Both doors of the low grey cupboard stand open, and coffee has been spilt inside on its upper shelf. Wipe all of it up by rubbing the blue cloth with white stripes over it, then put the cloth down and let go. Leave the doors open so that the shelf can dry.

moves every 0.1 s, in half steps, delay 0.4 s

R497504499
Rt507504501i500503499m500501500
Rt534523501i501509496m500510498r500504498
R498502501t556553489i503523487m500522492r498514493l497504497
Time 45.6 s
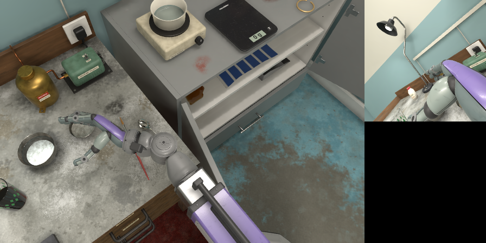C563 R430666324408510461460476588093t515490622i521603619m504605623r487605619l472601598e500673301

Rt550578469i505529479m500531485r497523486l494509493
Rt514586455i504525478m501534477r496528478l491515487
Rt485564462r497520483l492514485
Rt476534480i501505494m500510490
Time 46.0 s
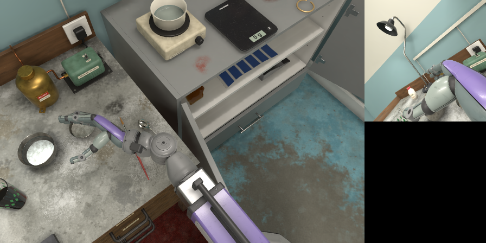C563 R430666325408510461460476588088t550512623i522614614m504616620r487611617l471603598e500673301

Rt488511495i501502498m500503496r499505494l498503495
Rt494504499l499501499
R515502504504498498500
R541502507509494496500t497502499
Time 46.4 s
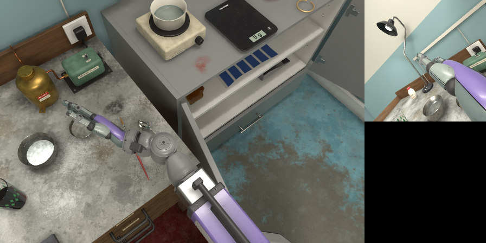C563 R430665325408510461460476588028t560601575i527639593m504649598r483639596l461619582e500673301

R572502512515490495500
R594506514519486493500t501500499
R608510516521484492500t499500500
R612516515520486490500t501500500
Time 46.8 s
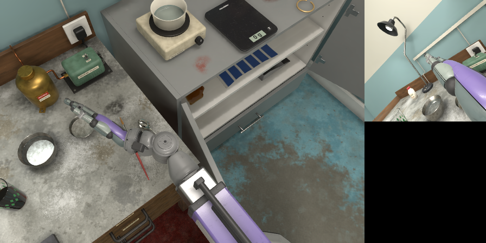C563 R436665325410513459457473586026t556604575i527640592m504650597r483641593l460620581e504673302

R609520514520488490500t499500500
R607524515520490490500
R607528515521490488500
R607532515520492486500
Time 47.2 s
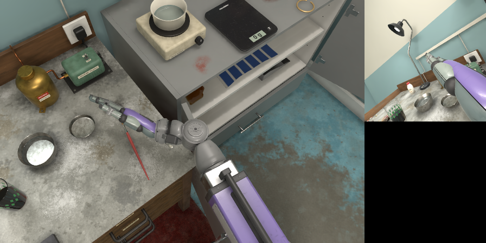C563 R456667328414522454449465579026t556604574i527640592m504650597r483641592l460620581e521671308

R606536517518494487500
R605540520518496487500
R602542522518498487500
R601546524518500487500
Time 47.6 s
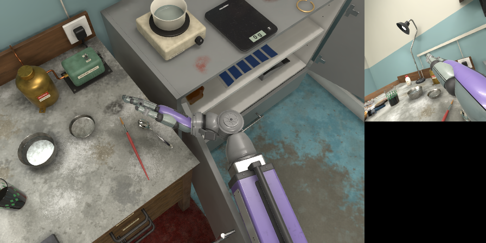C563 R481673331419537454441458569026t555604574i527640592m504650597r483641592l460620581e539671313

R596550529518502487500
R592552533518506487500
R588556539518508487500
R585560543518510487500
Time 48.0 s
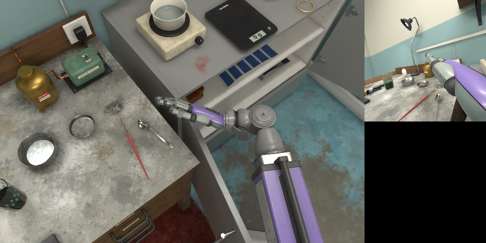C563 R500681335422547458438455565026t555604574i527640592m504650597r483641592l460620581e556674316

R579562548517512485500
R575564553517514485500
R570566557516516483500
R566568559516518483500
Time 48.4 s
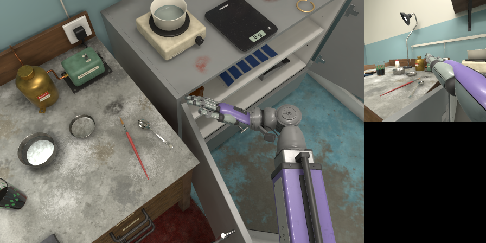C563 R519692343424558469438452562026t555604574i527640592m504650597r483641592l460620581e570679319

R563570561518520482500
R559572562518520482500
R554572565517520481500
R552572566517520481500
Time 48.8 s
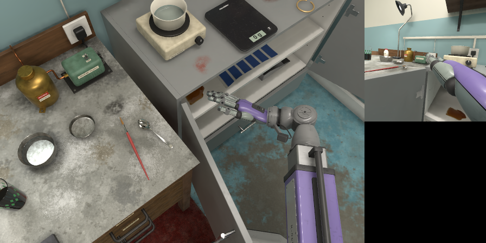C563 R536707357429569487441451564026t555604574i527640592m504650597r483641592l460620581e581685324

R550572567517522481500
R550574567516522479500
R548572568515522477500
R545572569515522477500
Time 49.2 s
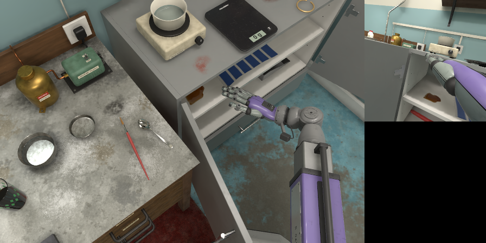C563 R547722371437578505444450566026t555604574i527640592m504650597r482641592l460620581e588693328

R545572569517524476500
R546572571516526474500
R540564563515524475500
R531552554512520479500
